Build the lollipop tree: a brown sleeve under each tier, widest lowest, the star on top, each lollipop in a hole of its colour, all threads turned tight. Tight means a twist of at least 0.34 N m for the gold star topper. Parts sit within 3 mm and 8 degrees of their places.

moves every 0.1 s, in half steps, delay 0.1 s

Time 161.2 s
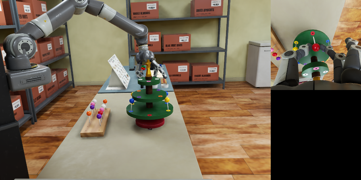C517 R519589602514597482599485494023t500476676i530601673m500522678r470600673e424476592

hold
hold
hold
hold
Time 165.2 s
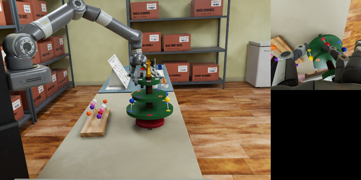C517 R504595615508597476591483462046t500465676i530624657m500534678r470624658e418482603

R393500512505570496500r500502498e432476530
R394506491505570496500
R395514472502572496500
R402518452502572496500
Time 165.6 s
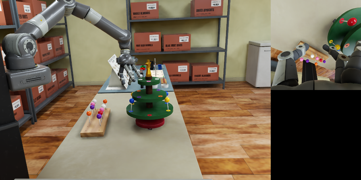C517 R480595617499598478556482419046t500465676i530624657m500534678r470623659e402476609

R411522437502570496500
R421526424501570494500
R431526414498570494500
R442526406496570495500
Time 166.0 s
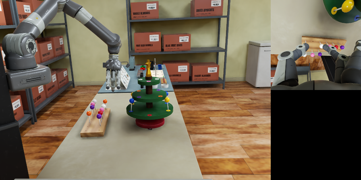C517 R461601602492598482504482402046t500465676i530624657m500534678r470623658e391470610

R453528403496570495500
R462530398496570495500
R466530397496570495500
R475530403496564495500
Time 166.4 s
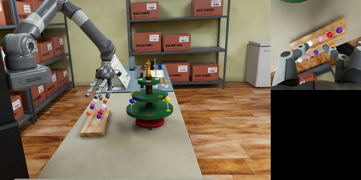C517 R450607580488598486450482415046t500465676i530624657m500534678r470623658e391470610

R484530414495558496500e539532505
R492526441496542498500e533532507
R497520467497524500500
R498510484497510500500
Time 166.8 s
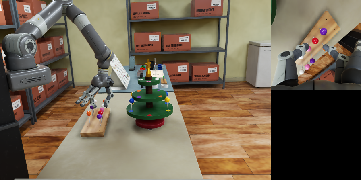C517 R447613564485598489421481441046t500465676i530624657m500534678r470623658e399475610

hold
R500500500500500500500
hold
hold
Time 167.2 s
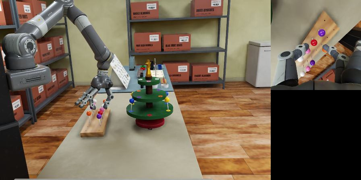C517 R447614563485598489420481444046t500465676i530624657m500534678r470623658e400477610

hold
R498510501t500504500m500495500r500502498
R500524500t500505500m500494500
R500534500t500505500
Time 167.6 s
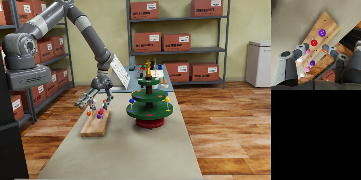C517 R447616563485598489420481443043t500466676i530624657m500532678r470623659e401477611

R500538500t500505500m500494500r500502498
R501530502t500505500m500494500
R501520502t500505500m500494500
Rt500505500m500494500
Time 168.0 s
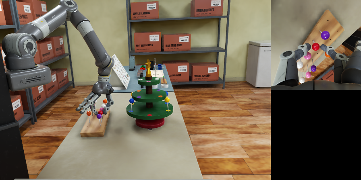C517 R447623563485598489420481443030t500472676i530624657m500525678r470622660e404483612

Rt500505500m500494500
R498500501t500501500m500498499
R498498501t500503499i500498502m500494498r500501499
R500478500t500504498i500493506m500491496r500497502
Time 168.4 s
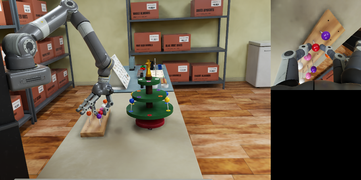C517 R447624563485598489420481443025t500474676i530624657m500522679r470622660e405483612

R500456497m500492497r500494505
R509442493500504500500t500506498i500492506m500491497r500494505
R523438487498508501500i500492506m500492498r500496503
R551438471500514503500i500492506
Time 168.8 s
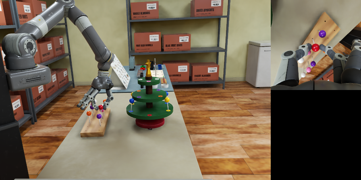C517 R448613562485598489419481445023t500474676i530616664m500521678r470614666e402477610

R575440457500522503500i500492505r500498501
R591448447500526503500i500492505r500498501
R596456448501526502500i500494504r500497502
R599462449501526502500i500493504r500495503
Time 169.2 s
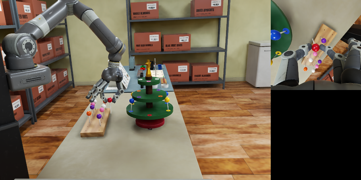C517 R465601552481598492411480459023t500475676i530607670m500521678r470611668e410475604

R601466447500526500500
R603470450500524500500i500497501r500496502
R604472455501524502500i500498501r500496502
R606476461500524500500
